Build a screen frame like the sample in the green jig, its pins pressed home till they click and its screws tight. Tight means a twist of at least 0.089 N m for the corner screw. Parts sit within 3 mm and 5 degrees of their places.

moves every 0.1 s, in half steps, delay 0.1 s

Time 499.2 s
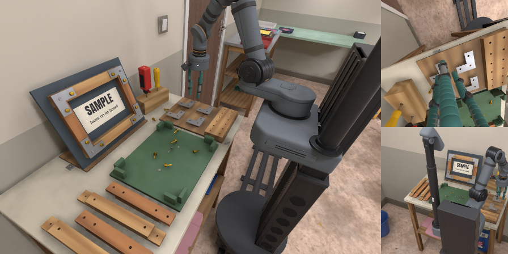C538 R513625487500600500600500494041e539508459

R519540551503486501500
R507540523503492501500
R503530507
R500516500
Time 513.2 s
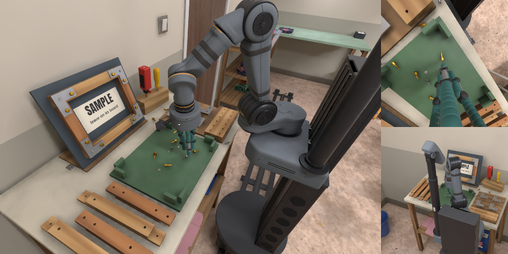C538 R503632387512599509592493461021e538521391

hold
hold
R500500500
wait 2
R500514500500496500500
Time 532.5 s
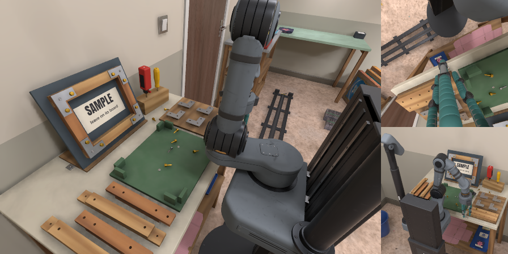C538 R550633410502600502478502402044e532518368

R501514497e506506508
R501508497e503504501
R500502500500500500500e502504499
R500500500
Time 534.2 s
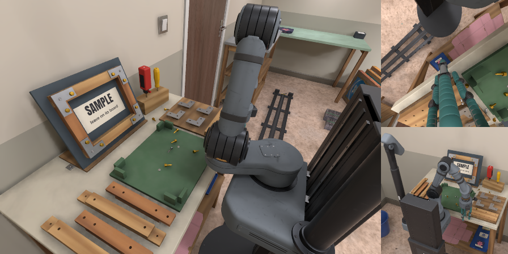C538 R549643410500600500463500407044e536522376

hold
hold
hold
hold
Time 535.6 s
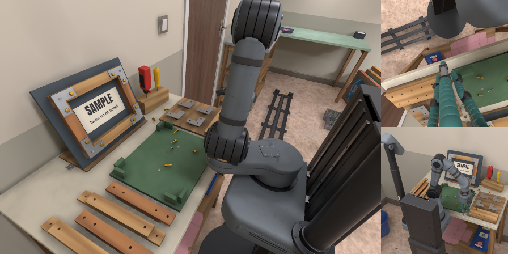C538 R546629408500600500502500400035e531519364

R472488486498432501500
R472492486498432501500
R472494486500432500500
R472496484500432500500
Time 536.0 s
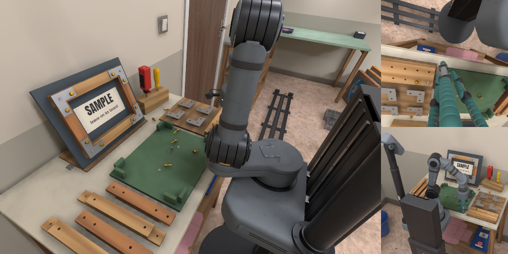C538 R540626405500600500552500415035e529518358

R474496485498434501500
R475498487498434501500
R476500489499434503500
R475500487501432502500
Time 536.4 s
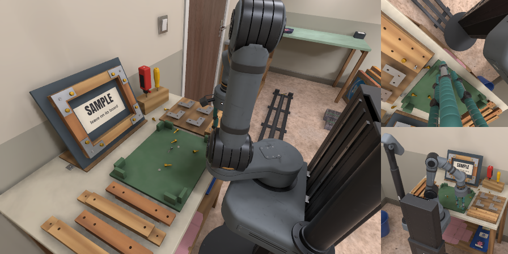C538 R534625402501600500588499452035e528518353

R475500487500432500500
R475500487500434500500
R475500487498434501500
R475500487498432501500
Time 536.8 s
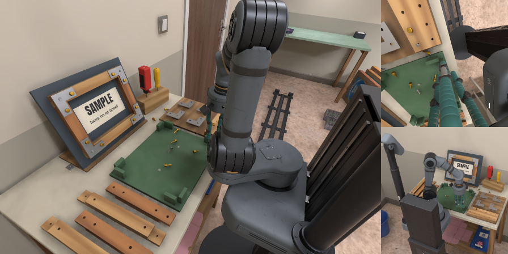C538 R528625399500600500600500502035e528518350

R476500489501432502500
R477500486501432502500
R477500486500434500500
R475500487500434500500
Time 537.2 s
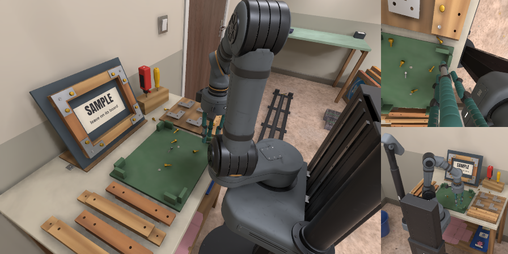C538 R523625396500600500585500552035e528518347

R476500489498432501500
R478500488498432501500
R475500487501432502500
R475500487501432502500
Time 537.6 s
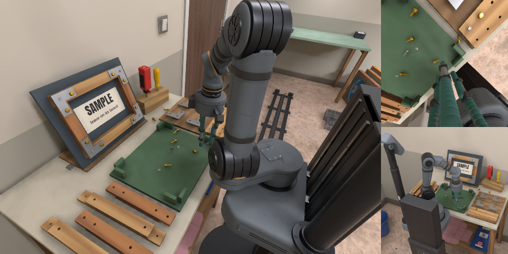C538 R518625393500600500548500588035e527518346

R475500487500434500500
R475502487500434500500
R475502487500432500500
R474502485498432501500
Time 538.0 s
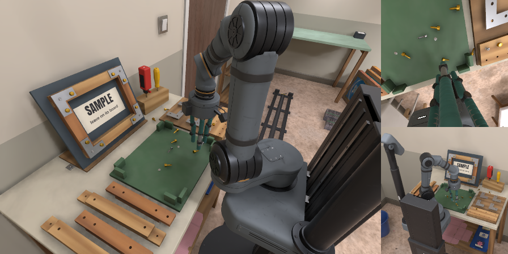C538 R512625390500600500498500600035e527518344

R473504487498432501500
R473506487501434502500
R472508486501434502500e496506495
R474510485501432502500e493506499
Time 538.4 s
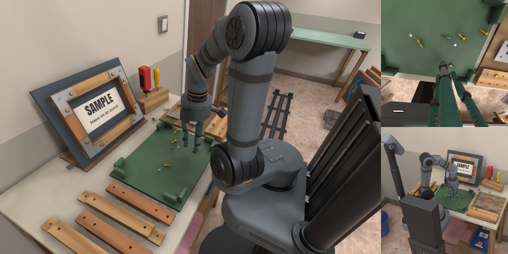C538 R506626387500600500448500585035e526518343

R475514487500432500500e490506502
R475520487500432500500e487506505
R478528488501434502500e487508510
R483532490501434502500e486508512
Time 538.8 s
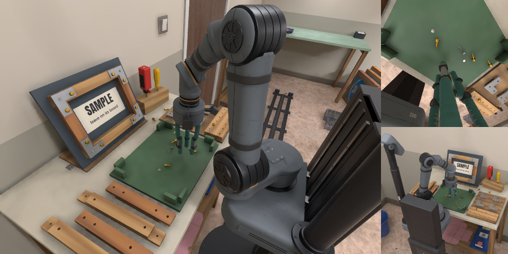C538 R500629383501600500412501547035e524519344

R489534494500440500500e483510516
R494536496500452500500
R497528499500472500500
R500516500
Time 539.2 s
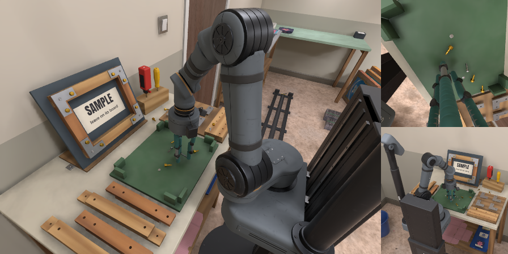C538 R497637382501600500400501504035e520521348

R500506500
R502504499
hold
R500500500
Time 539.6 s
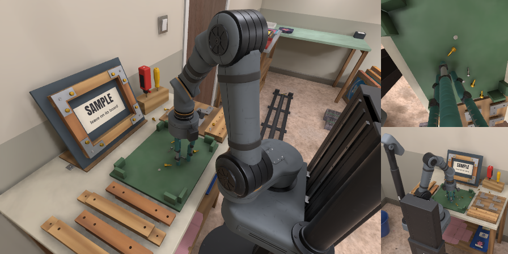C538 R497639382501600500400501500035e519522349

hold
hold
R500500500500500500510
R500500500500500500508
hold
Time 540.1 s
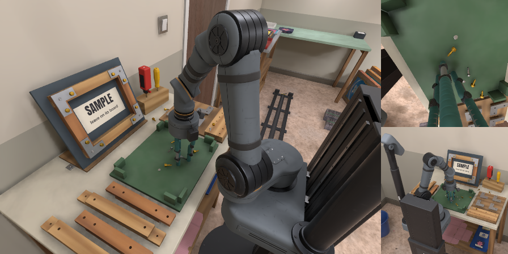C538 R497640382501600500400501500039e519522349

hold
R500490500
R500474500
R500466500500512500478
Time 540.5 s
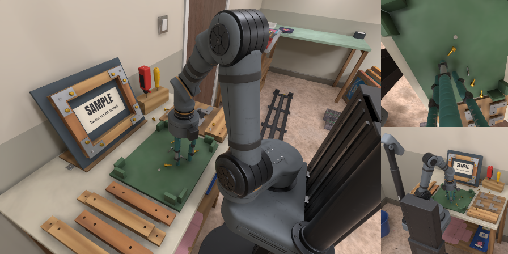C538 R497638382501600500400501500043e520522349

R498466501500536500500
R499470503500552500500
R499474503500560500500
R499476503500562500500
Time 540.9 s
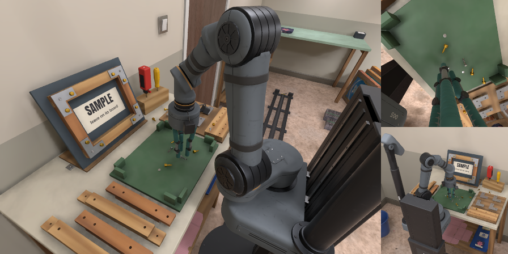C538 R497630382500600500404500529021e522520344

R497478503500562500500
R496482506500562500500
R496486510500562500500
R493492514500562500500
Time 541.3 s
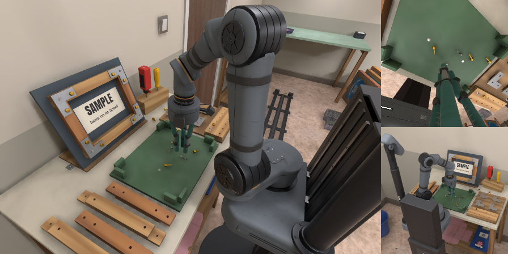C538 R496626383500600500429500570021e524519342

R492500516500562500500
R493510514500564500500
R494518511501564502500
R496524506501558502500
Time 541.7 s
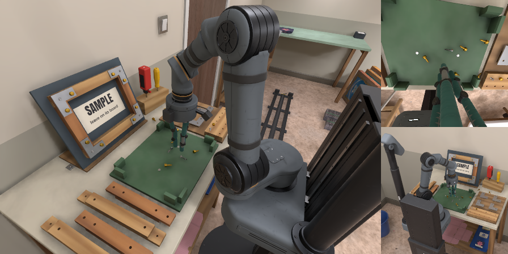C538 R495627386500600500470500595021e522520345

R499528503500552500500
R498526501500536500500
R500518500501516502500
R502510499
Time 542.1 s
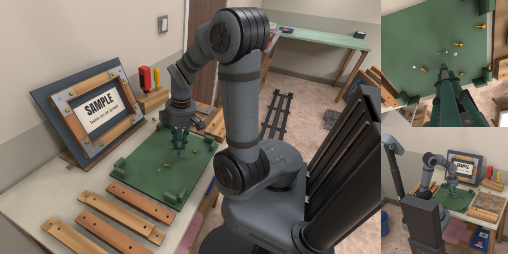C538 R494632387500600500503500600021e520521349

R502506499
hold
hold
hold
hold
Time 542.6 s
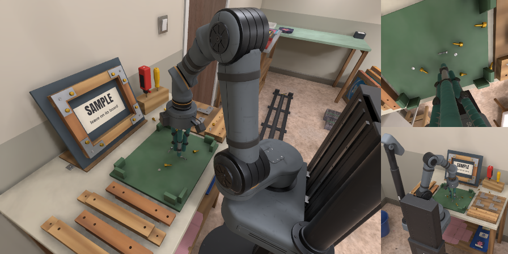C538 R495633387499600500503500600021e520521349

R500514500499496498500
R499528498499492498500
R499530498500494500500
R500524500
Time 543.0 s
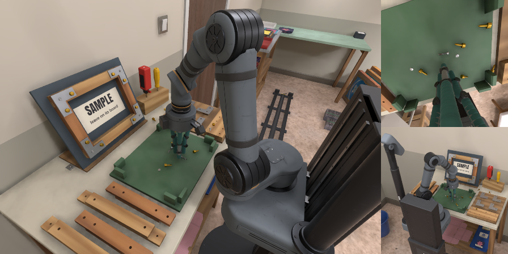C538 R494637387500600500500500600021e518522351

R500512500
R500504500500500500489
hold
R500502500
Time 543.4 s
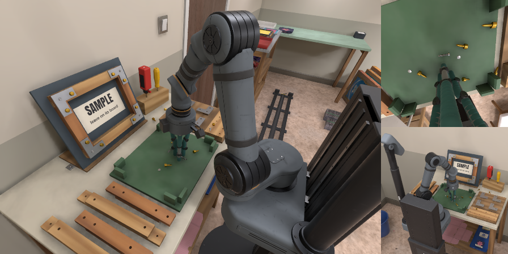C538 R494640387500600500499500600019e517523353

hold
hold
R500500500500500500497
hold
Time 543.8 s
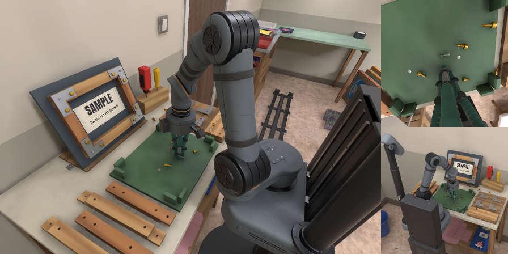C538 R494640387500600500499500600012e517523353

hold
R500482500
R501460502502502499500
R510438513507516495500
